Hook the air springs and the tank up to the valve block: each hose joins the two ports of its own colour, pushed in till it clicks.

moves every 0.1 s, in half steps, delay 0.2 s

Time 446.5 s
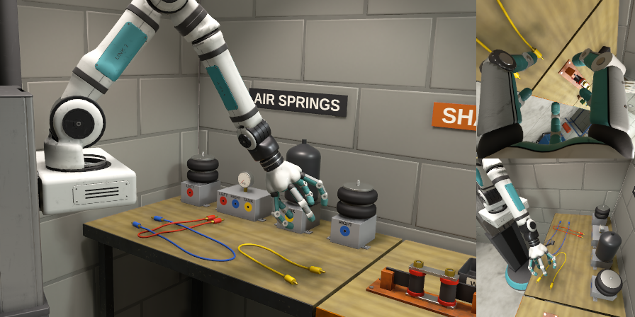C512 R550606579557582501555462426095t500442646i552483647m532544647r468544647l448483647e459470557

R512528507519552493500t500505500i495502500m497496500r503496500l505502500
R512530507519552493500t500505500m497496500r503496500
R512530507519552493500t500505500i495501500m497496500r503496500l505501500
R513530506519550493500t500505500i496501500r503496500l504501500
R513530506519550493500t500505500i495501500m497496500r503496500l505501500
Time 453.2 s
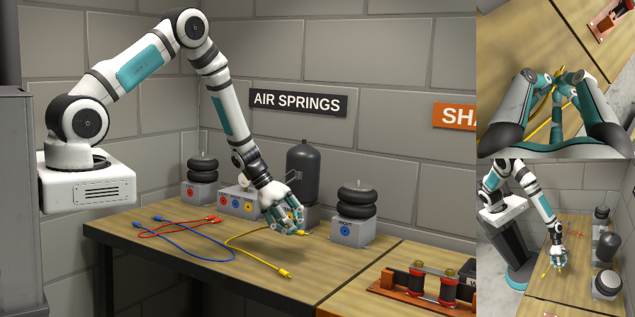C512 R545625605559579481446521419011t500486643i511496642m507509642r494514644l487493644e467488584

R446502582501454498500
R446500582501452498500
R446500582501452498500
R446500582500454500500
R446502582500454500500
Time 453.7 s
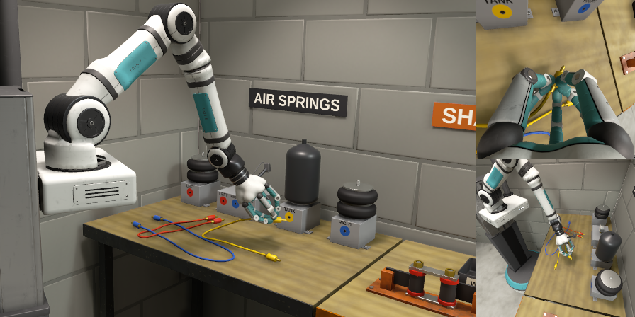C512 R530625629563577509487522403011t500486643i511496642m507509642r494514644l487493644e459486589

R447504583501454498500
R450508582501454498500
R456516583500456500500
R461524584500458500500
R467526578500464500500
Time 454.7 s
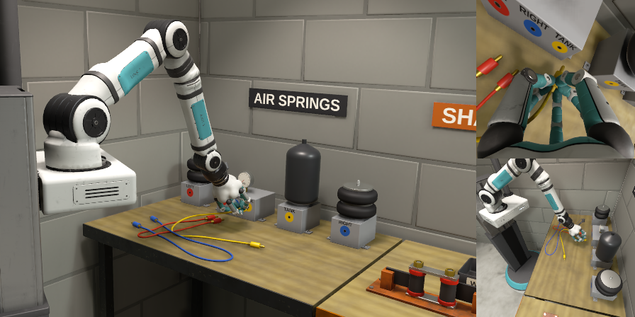C512 R506634675541577549558519421011t500486643i511496642m507509642r494514644l487493644e454496603

R508496507
R505498503
hold
R501496498
R501496498
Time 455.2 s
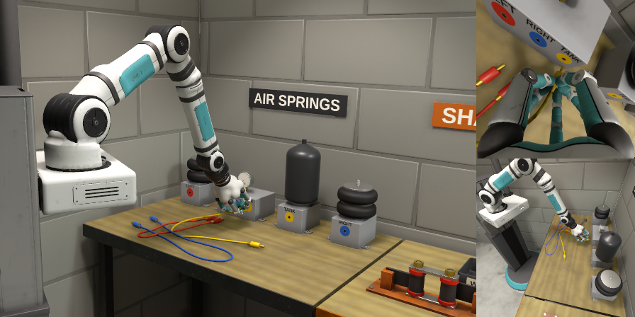C512 R507635679539577550561520423011t500486643i511496642m507509642r494514644l487493644e454499604

hold
hold
hold
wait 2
R496500502504498498500
R493500508508496495500
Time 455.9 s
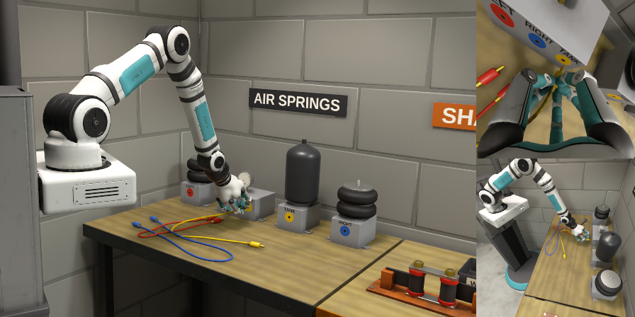C512 R507635680539577550561520423011t500486643i511496642m507509642r494514644l487493644e454499604

R498500508
R501498505
R503496502
R503496502
R504498505
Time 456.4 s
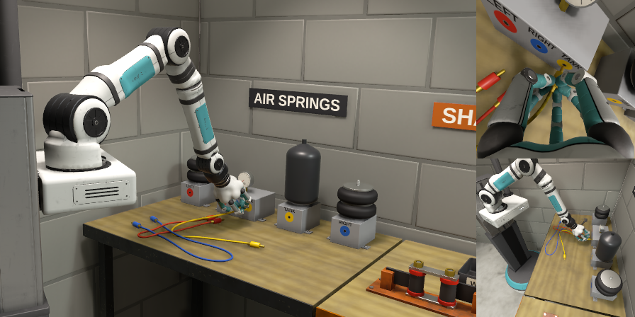C512 R507635682540574554562521425011t500486643i511496642m507509642r494514644l487493644e454500605

R506498506
R504498505
R505496503
R503496502
hold
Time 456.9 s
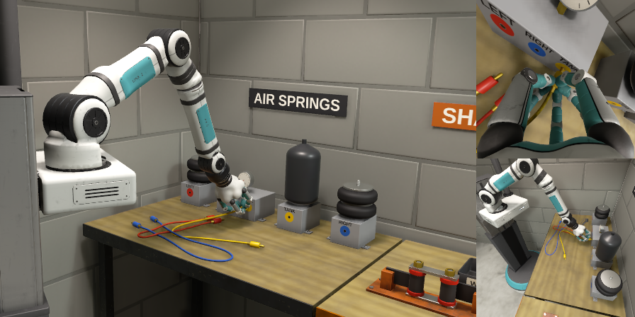C512 R508636683540575553562521425011t500486643i511496642m507509642r494514644l487493644e455501606

hold
hold
R506494506
R508494510
R512492514
R512492514
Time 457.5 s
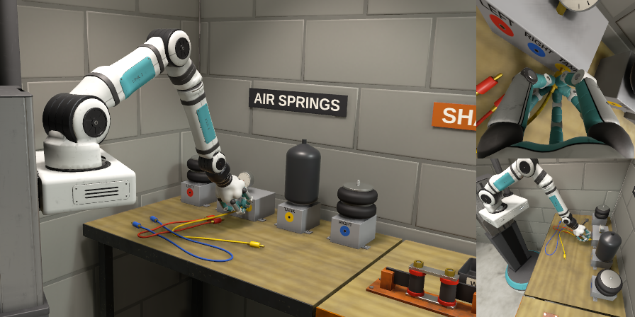C512 R509636684540575553562521424011t500486643i511496642m507509642r494514644l486493644e455501606

R515488518m499498499
R516488519l507504496
hold
R510494511
hold
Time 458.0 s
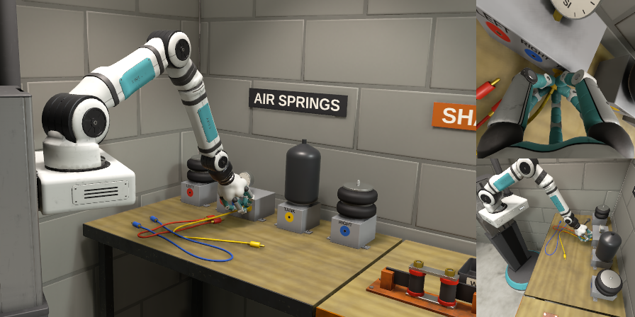C512 R510635686539575553562521424012t500486643i511496642m506509642r490515645l483494645e455502606

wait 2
R505496503
R501498498
R497500493
R493498489l507504496
R493498489
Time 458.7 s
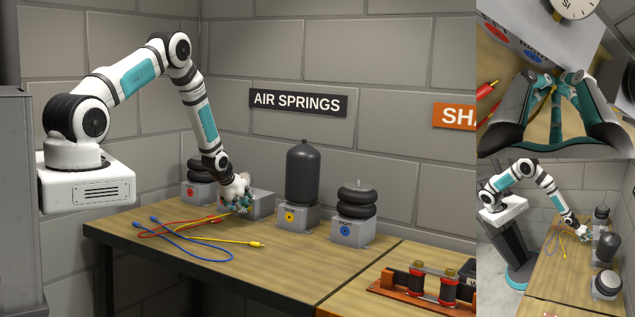C512 R510635686539575553562521424011t500486643i511496642m506509642r491514644l485493645e455502606

hold
R495496492t500496502i504499503m503504503r497499501l498503501
Rl498503501
Rt500497502
Rt500502500i498501499m498498499r500495498l503504498
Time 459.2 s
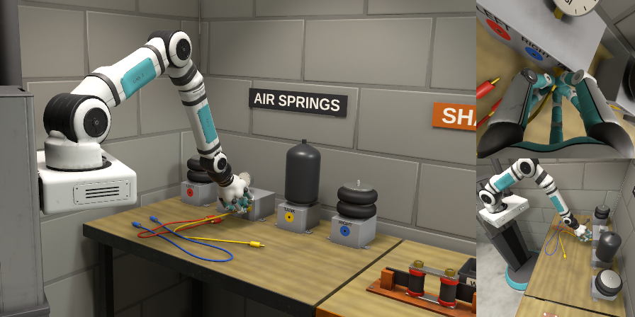C512 R510635685540574554562521425011t500485643i511496642m507509642r494513644l487492644e455502606

Rt500505498i494502497m496495497r502493497l506505497
Rt500506498i493503496m495494496r503492496l507505496
Rt500504498i494502497m496495497r502492496l507505496
Rr502492496
Rt500501500i499501500m498499499r500495498l503504498
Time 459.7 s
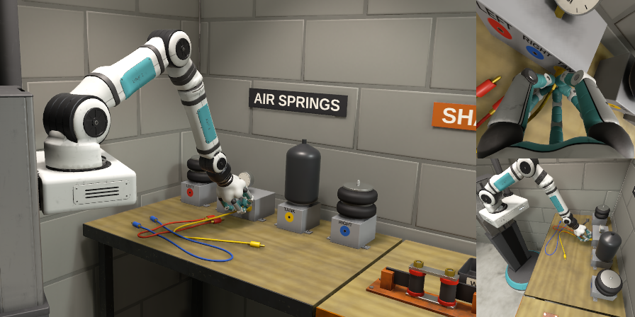C512 R509635685540574554562521425010t500486644i510496643m507509643r495513644l488493644e455502606

Rt500500501i500501500m499500500r499495499l502504499
Ri500501500
Rt500502499i499501499m498498499r500494498l503505498
Rt500503498i497502498m497496498r502493497l505505497
Rt500504498i495502498m496495497r502492496l507506496
Rt500504498i494502498m496495497r503491496l508506496
Rt500501500i499501500m498498499r500494498l503504498
hold
Rr501494498l504505498
Rm498498499l504505498
R501498498t500501500i501501500m499500500r499496499l501504499
R502496501t500496501i506499502m503504502r496501501l496502501
Rt500494501i508498502m505507502r494503501l493501501
R499494497t500496501i506498502m504506502
R499494495t500494501i507498502m504506501r493505501l491500501
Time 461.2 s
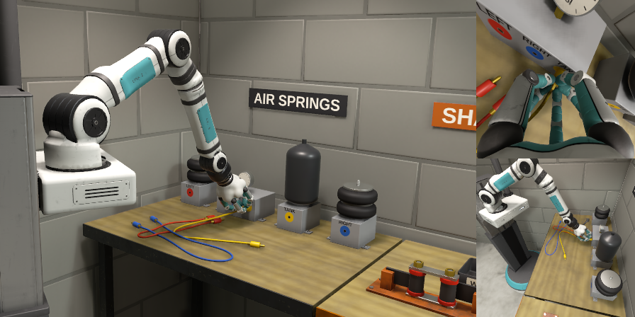C512 R509635685540575553562521425014t500484646i513496645m508511645r493514646l486493646e455502606

R497492493t500497500i504499501r494503501l493501501
R495488492t500495500i506498500m503505500r495505500l493499500
R493482489t500498500i502499500m501502500r499501500l499500500
R489474484t500495500i505499500m503504500r498503500l497498500
R490466478500504500500t500497500i503499500m502502500r500502500l499499500
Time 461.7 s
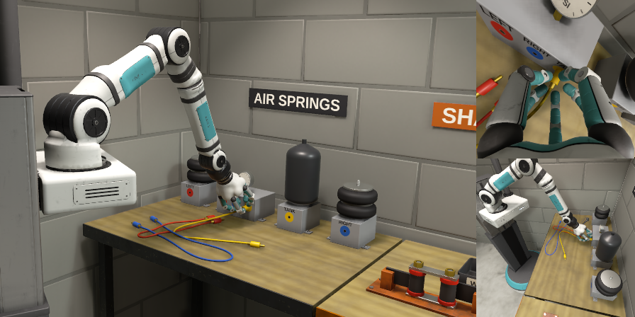C512 R509633684540574554562521425030t500477646i521493646m513518646r485519646l476493646e454500605

R497470458503520502500t500496500i504499500m502503500r499503500l497499500
R505478442506536506500r499502500l498499500
R509488435504544505500m501502500
R513496433502546504500t500498500i502499500m501502500r499502500l498499500
R514502431501548503500t500499500
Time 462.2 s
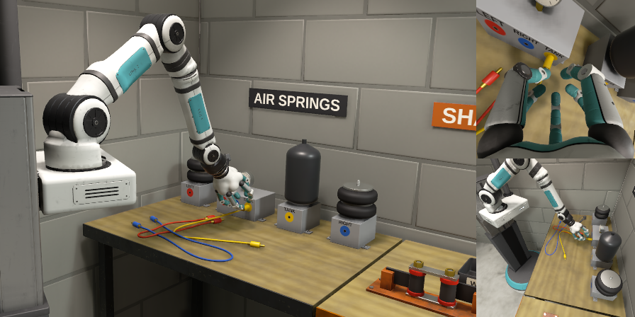C512 R508626673547574547547525415038t500472646i526492646m516522646r484522646l474492646e452492601

R515504429500550504500t500499500m501502500r499501500
R515504429498550503500m501501500r499501500
R515504429498550503500t500499500i501500500m501501500r499501500l499500500
R514506431497550505500
R515508432497552505500t500498500i502500500m501501500r499501500l499499500
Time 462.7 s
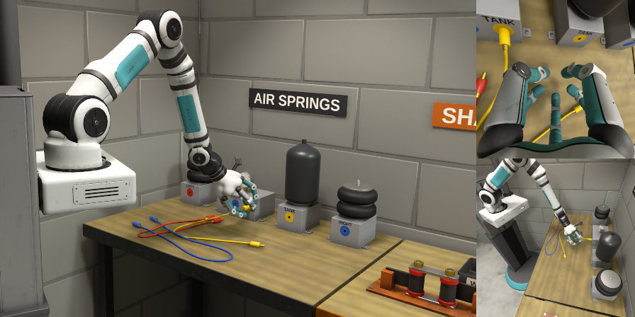C512 R513627654561576522503526403042t500471646i527491646m517524646r483524646l472491646e450489600

R514514434497552505500
R514520438495548504500i502499500m501501500r499501500l498499500
R512520446494542506500
R508518456497536505500t500499500m501501500r499501500
R505512468498526503500
